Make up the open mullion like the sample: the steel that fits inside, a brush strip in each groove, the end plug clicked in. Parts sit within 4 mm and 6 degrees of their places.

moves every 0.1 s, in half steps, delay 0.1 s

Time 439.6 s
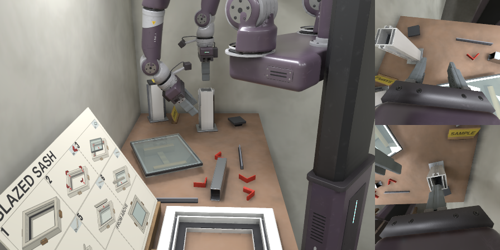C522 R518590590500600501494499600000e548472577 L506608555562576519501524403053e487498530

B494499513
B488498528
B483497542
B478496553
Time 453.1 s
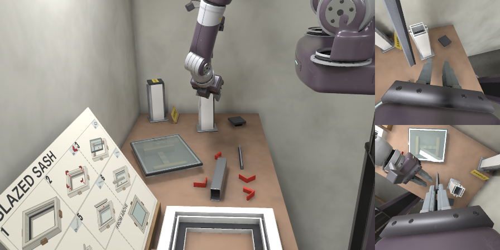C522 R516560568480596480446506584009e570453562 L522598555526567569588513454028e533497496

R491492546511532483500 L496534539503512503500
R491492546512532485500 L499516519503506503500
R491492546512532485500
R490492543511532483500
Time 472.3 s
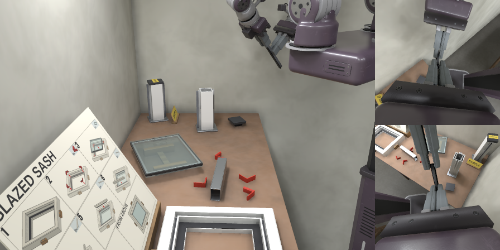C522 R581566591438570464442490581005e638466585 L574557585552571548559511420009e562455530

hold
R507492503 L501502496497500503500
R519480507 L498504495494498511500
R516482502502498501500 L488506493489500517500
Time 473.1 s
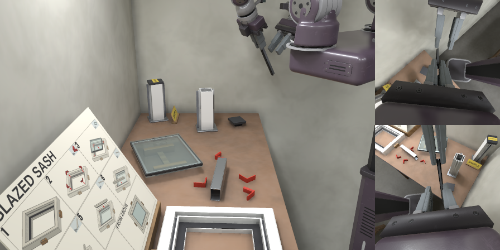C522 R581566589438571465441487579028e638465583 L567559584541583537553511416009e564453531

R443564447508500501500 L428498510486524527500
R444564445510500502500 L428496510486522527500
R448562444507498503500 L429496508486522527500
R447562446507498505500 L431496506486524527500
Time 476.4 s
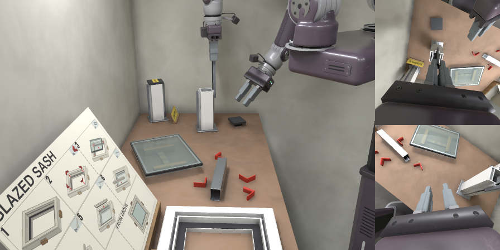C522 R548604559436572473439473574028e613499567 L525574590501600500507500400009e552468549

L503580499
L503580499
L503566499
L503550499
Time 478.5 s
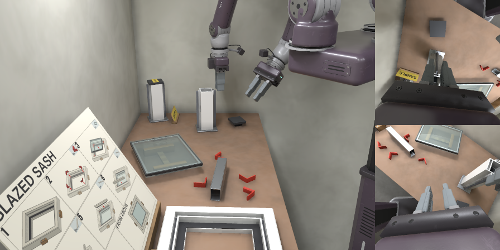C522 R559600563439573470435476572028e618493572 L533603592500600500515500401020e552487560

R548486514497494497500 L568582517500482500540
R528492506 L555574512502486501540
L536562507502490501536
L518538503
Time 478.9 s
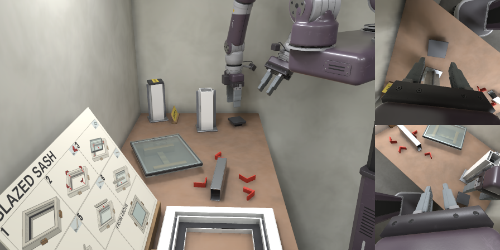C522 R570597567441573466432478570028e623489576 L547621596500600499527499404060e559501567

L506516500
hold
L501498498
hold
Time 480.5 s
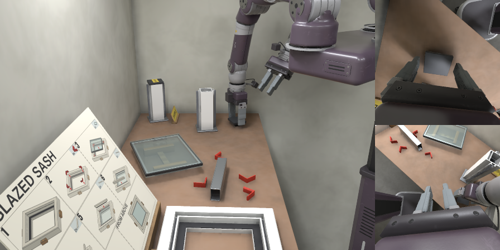C522 R570597567442574466432478570028e623489576 L549638598500600500529500404085e560517570

L501498498500500500460
L503498499500502500490
L503498499500500500490
L501498498500500500490
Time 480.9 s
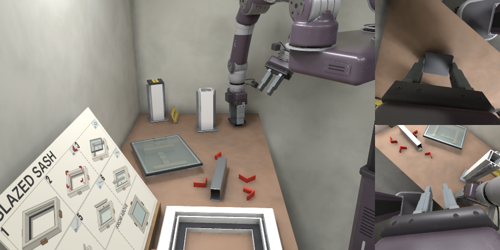C522 R570597567442574466432478570028e623489576 L549638598500600500529500404062e560517570

hold
hold
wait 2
L501478498
L501456498
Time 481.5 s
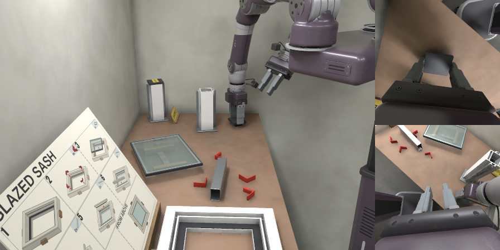C522 R570597567442574466432478570028e623489576 L549638598500600500529500404062e560517570

L501434498500494500500
L499424497500488500500
L493434497499480502500
L488448498499470502500
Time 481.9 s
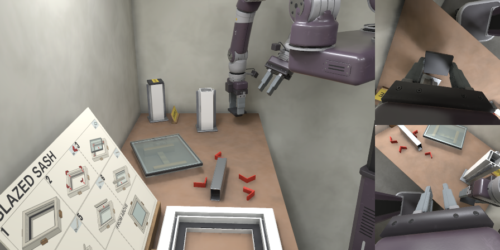C522 R570597567442574466431478570028e623489576 L549625598500600501533501406062e560504568

L486456497500466500500
L486456497500464500500
L486458497499464502500
L488458498499464502500
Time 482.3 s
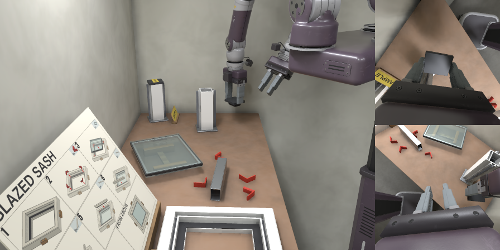C522 R570597567442574466431478570028e623489576 L546614597499600501555501417062e559495566

L489458496500466500500
R503498499498500499500 L487458495500466500500
R504496501494504498500 L487458495499466502500
R507494505491508497500 L488458498499464502500
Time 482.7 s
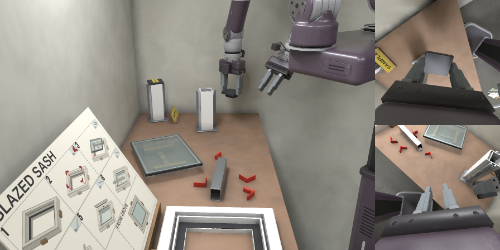C522 R570597567442574465431479570028e623489576 L543605596499600501576501435062e558488563

R511490511483514494500 L488462498500464500500
R513484516476518491500 L491468497500466500500
R511484517476520491500 L493474497500466500500
R504490517478516492500 L493478495500466500500
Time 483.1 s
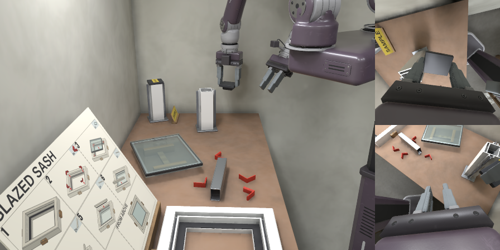C522 R572595570442572462438492578028e623487580 L540597596498600500591502458062e558482560

R478502518486502497500 L492476493501464498500
R448516519496488505500 L492478493501464498500
R429526518504476508500 L491480495501466498500
R420530519509472510500 L489478496500466500500
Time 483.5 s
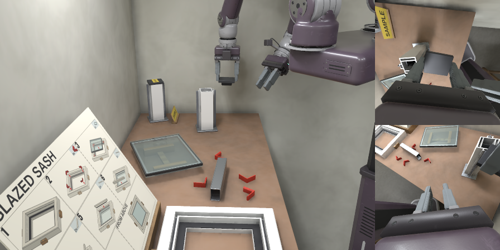C522 R567595574443569455440502580028e619491586 L538593595499600500599501484062e557479558

R434524516509478510500 L478482492500472500500
R456516509505484508500 L462490488501478498500
R480506503 L438498483500488500500
R494500500 L418506478
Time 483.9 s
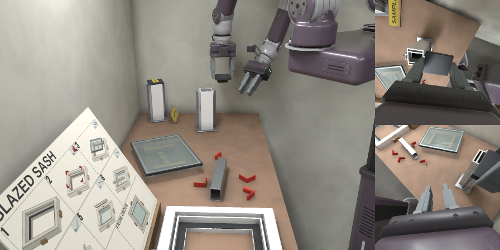C522 R554601577447568449428495569028e610501589 L534590594500600501600500504062e554477555

R500498500502500501500 L430512480500500500500
L456512488
R503498499 L479506494
hold
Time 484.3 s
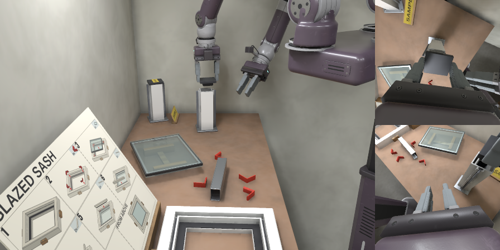C522 R552601578447568449426493567028e610502589 L518592590501600500600499508062e545481553

hold
hold
hold
L501502498
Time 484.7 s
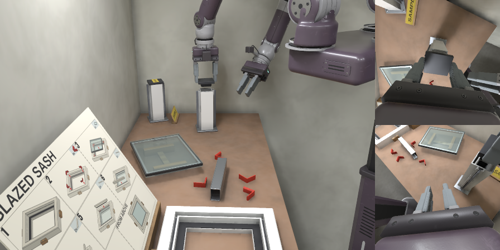C522 R552601578447567449426493567028e610502589 L517592590500600500600500508062e545481553

L501508496
L503512497497500501500
L505516498
L505516498
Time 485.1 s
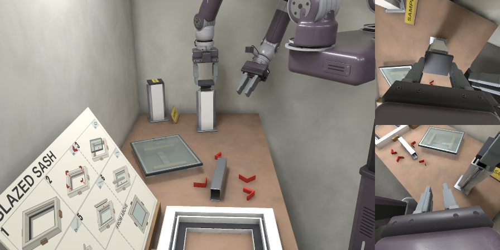C522 R552601578447567449426493567028e610502589 L517594589500600500600500508062e544483554

L503514499
L501514498
L501514496
L503510499
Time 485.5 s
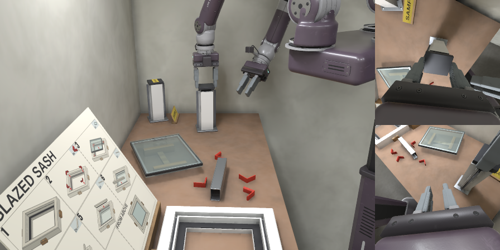C522 R552601578447567449426493567028e610502589 L517598589500600499600500508062e544486555

L503506499
hold
hold
hold
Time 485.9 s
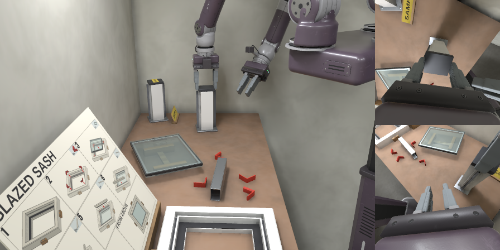C522 R552601578447567449426493567028e610502589 L517599589500600500600500508062e543487555

hold
L503504499
L503508499
L503512499
L503516499
L503520499
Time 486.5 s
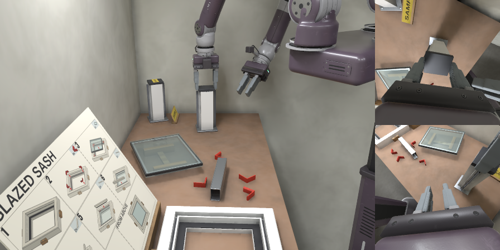C522 R552601577447567449426493567028e610502589 L517599589500600500600500508062e543487555

L501520498498498499500
hold
hold
L501514496
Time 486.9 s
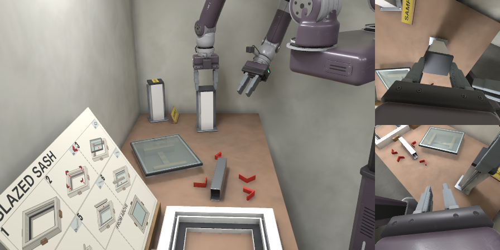C522 R552601577447567449426493567028e610502589 L517600589500600500600500508062e543488555

L501506496
L501498496
L503492497
L503488497
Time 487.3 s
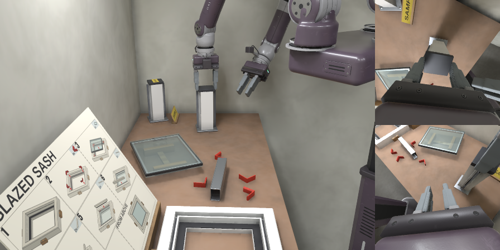C522 R552601578447567449426493567028e610502589 L517600589500600500600500508062e543487555

L503486497
hold
hold
hold
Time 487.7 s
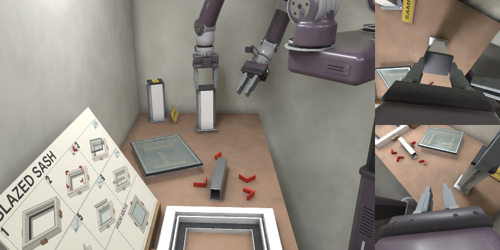C522 R552601578447568449426493567028e610501589 L517598589500600499600500509062e544486555

hold
L503498499
L503500499
L503500499
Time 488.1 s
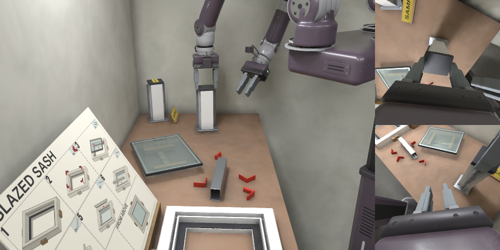C522 R552601578447567449426493567028e610501589 L517599589500600499600500509062e544486555

L503500499500500500523
hold
hold
hold
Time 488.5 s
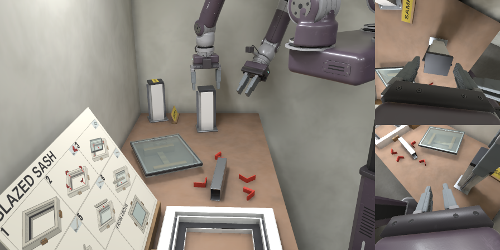C522 R552601578447567449426493567028e610501589 L517599589500600499600500509085e543487555

L503496499
R503486499 L503476499
R503470499 L503452499
R503448499 L503422497
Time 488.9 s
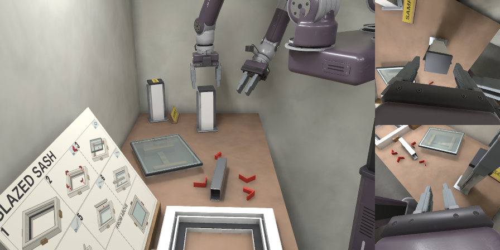C522 R552599578447567449426493567028e610501589 L517596589500600499600500509085e544485555

R503434499 L503404497
R501442498 L503416499
R501462498 L503438499
R500482500 L502468501
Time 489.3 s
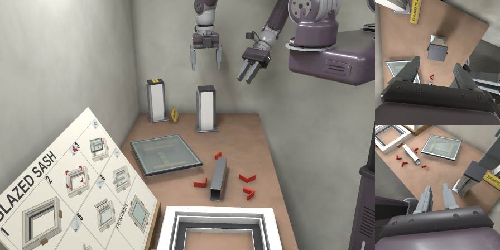C522 R552588578447568449427493567028e613491587 L518578589500600499600500509085e547473550

L500490500
hold
L503498499
hold
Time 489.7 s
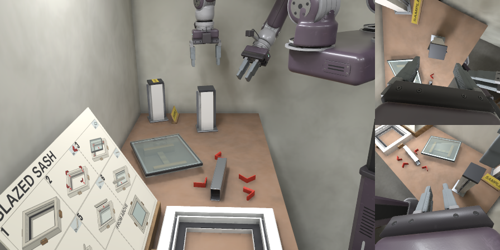C522 R552586578447568449426493567028e613489587 L517576589500600499600500509085e548471548

hold
R503498497
L503498499
R503498499
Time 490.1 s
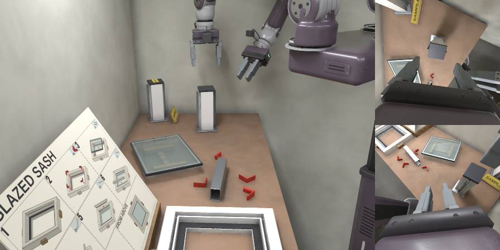C522 R552586578447567449426493567028e613489587 L517576589500600499600500509085e548471548

hold
hold
hold
hold
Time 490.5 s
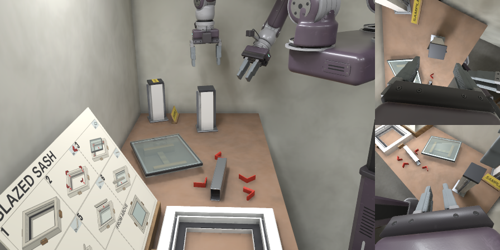C522 R552586578447567449426493567028e613489587 L517576589500600499600500509085e548471548

hold
hold
hold
hold
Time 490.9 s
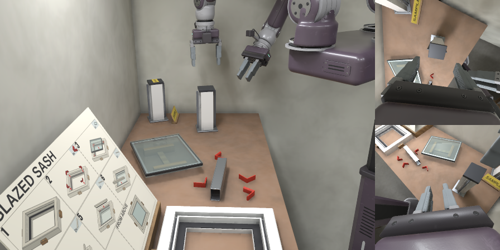C522 R552586578447567449426493567028e613489587 L518576589500600499600500509085e548471548

done
